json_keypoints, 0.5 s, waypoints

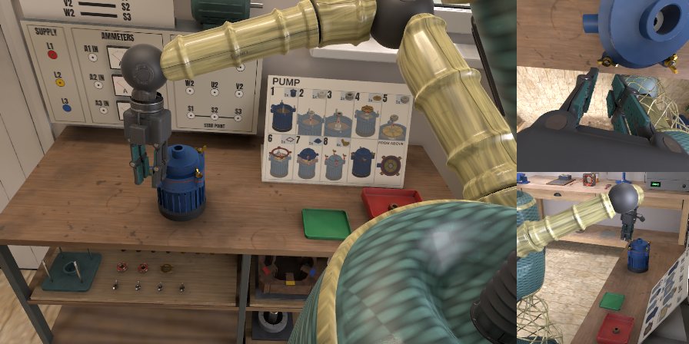R 647 192 172, -11 8 -99, -57 -82 0, 26. Base. Camera -17 257 693, 71 -35 -62, -38 -92 7
{"arm": {"points": [660.6, 182.6, 290.8, 660.5, 211.1, 171.9, 634.4, 173.2, 171.8]}, "base": [0.0, 0.0, 0.000]}

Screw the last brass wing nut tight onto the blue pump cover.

{"arm": {"points": [667.3, 178.3, 288.7, 666.6, 206.6, 169.8, 640.4, 168.8, 169.8]}, "base": [0.1, 0.0, 0.001]}
